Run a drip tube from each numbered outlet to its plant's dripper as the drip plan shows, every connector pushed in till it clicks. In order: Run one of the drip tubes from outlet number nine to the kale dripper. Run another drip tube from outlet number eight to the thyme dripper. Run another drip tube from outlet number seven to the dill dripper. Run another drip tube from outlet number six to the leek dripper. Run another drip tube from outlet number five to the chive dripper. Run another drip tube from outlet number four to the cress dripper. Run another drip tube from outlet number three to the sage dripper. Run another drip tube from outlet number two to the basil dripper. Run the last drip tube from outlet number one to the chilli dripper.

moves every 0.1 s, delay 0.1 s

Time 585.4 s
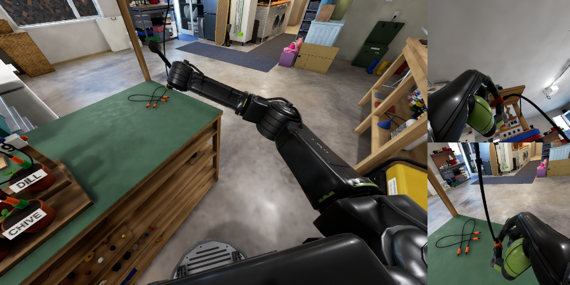C548 R457573394436566539547494588002t518533607i520557608m506544563r490542556l478541551e541563323 L439456393480500598500600500001t519465606i519443607m507455563r490457556l478458551e415507278

B496508568
B496507566
B497507559
B497506549
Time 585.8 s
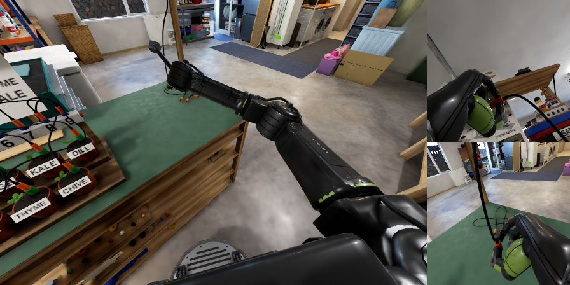C548 R457573394436566539547493588002t518533607i520557608m506544563r490543556l478541551e544563323 L439456393480500598501600500001t519465606i519443607m507455563r490457556l478458551e418507281

B498504535
B499502520
hold
hold
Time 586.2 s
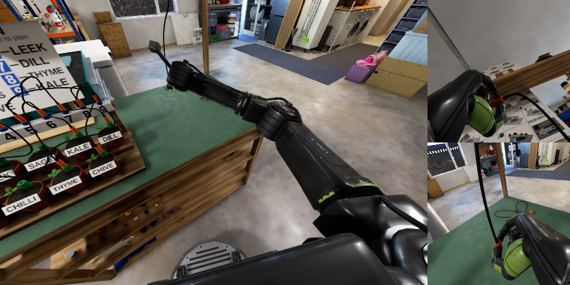C548 R457573394436566539547493588002t518533607i520557608m506544563r490543556l478541551e544563323 L439456393480500598501600500001t519465606i519443607m507455563r490457556l478458551e418507281

hold
hold
hold
hold
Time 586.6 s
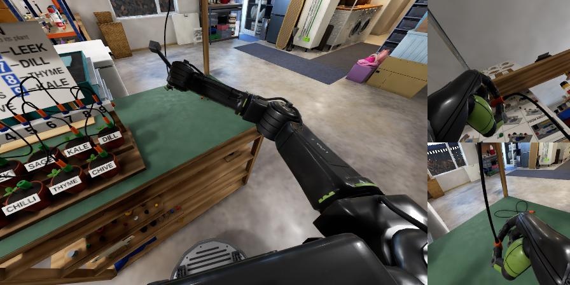C548 R457573394436566539547494588002t518533607i520557608m506544563r490543556l478541551e543563323 L439456393480500598500600500001t519465606i519443607m507455563r490457556l478458551e417507281

hold
hold
L497518498t501488495
R503496499501500500500 L491536496t501490496i502512492
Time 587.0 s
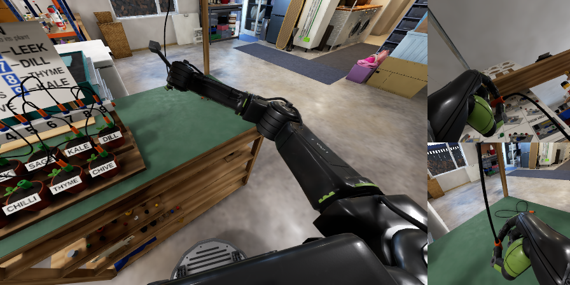C548 R457573394436566539547493588002t518533607i520557608m506544563r490543556l478541551e544563323 L439456393480500598500600500001t519465606i519443607m507455563r490457556l478458551e417507281

R515483501505501497500 L483541493497499498500t501491496i502511492e472514494
R528468502509501494500 L480537489494499497500t500492497i502510493e473508488
R535460501510501494500 L478530484491498496500i502509494e474503483
R537460502510501494500t502507497l500501500 L475524481487497495500t500492497e476499479
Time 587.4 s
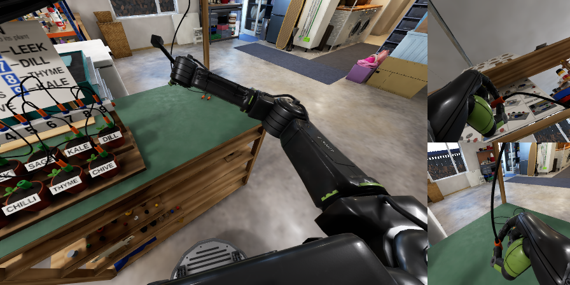C548 R463566395439566544547485587002t518533607i520557608m506544563r490543556l478541551e549560323 L433473390479505598503600496001t519466607i519444607m507455563r490457556l478458551e406512277

R536461503511501493500 L474517481486497494500e480495478
R535461503511501493500 L473514482486497494500i502508495e484494478
R535461503510501494500 L473512482485496494500t500493497e487493478
R535462503510501494500 L474511482485496494500e489493479
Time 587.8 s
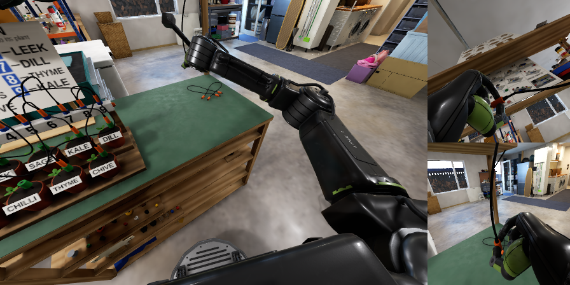C548 R479549397447564556546467582002t519533607i520556608m506544563r490543556l478542551e561553324 L421483383476525594512597477002t518466607i519444607m507455563r490457556l478458551e396511268

R535461503511501494500 L475509482486497494500e491493480
R535461503511501493500 L476510482486497494500
R535461503511501493500 L478511482486496494500
R534461502511501494500 L482511484485496494500
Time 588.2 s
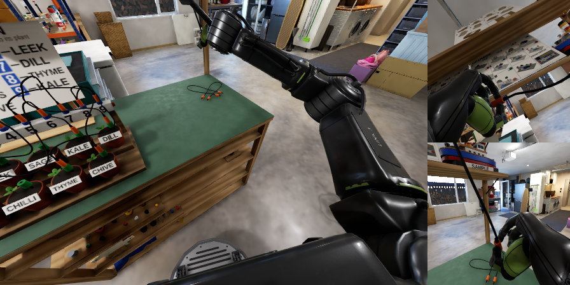C548 R494532399454559566543450575002t519533607i520556608m506544563r490543556l478542551e571547321 L409489375475547585522588458002t518466607i520444607m507455563r490457556l478458551e391508258

R532459502512501493500e520485492 L488513486485496493500
R527457501512501493500e516483492 L493514487486496493500
R519453498513502492500e508483494 L499516488486497494500
R510451496514502492500e499484497 L505518489486497494500
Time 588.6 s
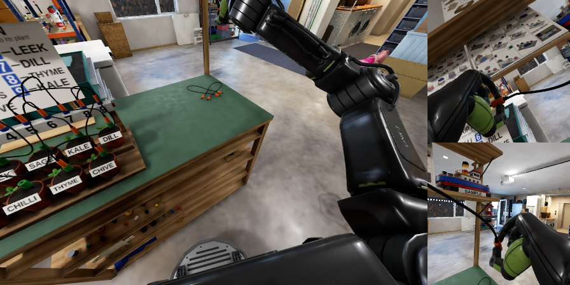C548 R508514400461551576537433564002t519533607i520556608m506544563r490543556l478542551e580540318 L403496369476566571533574442002t518466607i520444607m507455563r490457556l478458551e390507254

R499449494514501492500e491481499 L512519490486496494500
R490451492514501491500e487480499 L519521492486496494500
R483452490514502491500e481479500 L526522494485497494500
R479454490514502492500e477480500 L530523495485497494500
